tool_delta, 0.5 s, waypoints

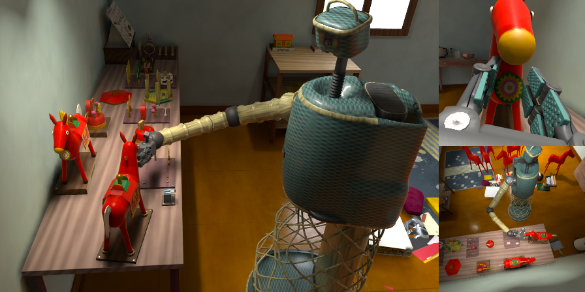R -311 939 1320, -20 -17 -96, -96 23 16, 42. Base. Camera 1153, 2 54 84, 100 -4 0

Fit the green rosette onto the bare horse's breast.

R489500518499500500493 B500500500
